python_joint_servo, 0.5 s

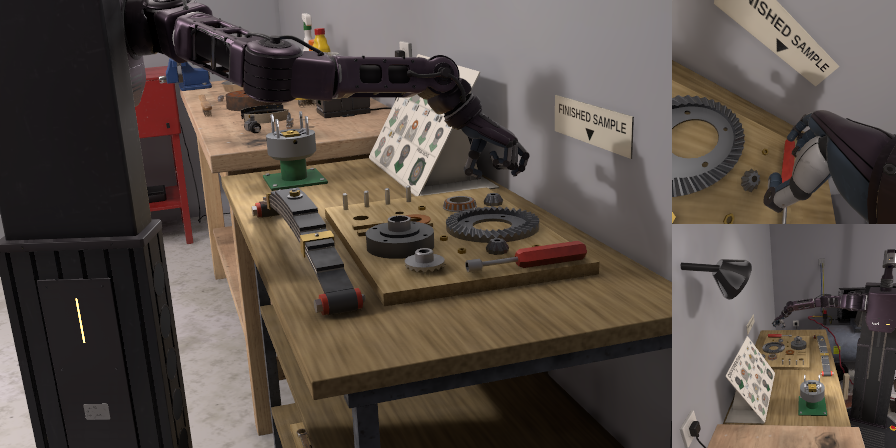R joints 106 142 -103 72 61 -50 30, -60 -724 147, 0 0 -100, 1 -100 0, 31, tips 13 9 91, 13 69 92, 5 37 63, -9 34 56, -18 32 50. Torso joints 748. Base. Camera -1412 -609 514, 95 11 -31, 10 -99 -7
arm.servo_j([1.849, 2.475, -1.798, 1.263, 1.073, -0.866, 0.516])
arm.gripper.move(0.031)
arm.move_thumb(0.013, 0.009, 0.091)
arm.move_index(0.013, 0.069, 0.092)
arm.move_middle(0.005, 0.037, 0.063)
arm.move_ring(-0.009, 0.034, 0.056)
arm.move_little(-0.018, 0.032, 0.050)
torso.move(0.748)
base.move(0.000, 0.000, 0.000)

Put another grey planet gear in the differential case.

arm.servo_j([1.912, 2.471, -1.864, 1.202, 1.054, -0.814, 0.499])
arm.move_index(0.012, 0.069, 0.092)
arm.move_middle(0.005, 0.037, 0.062)
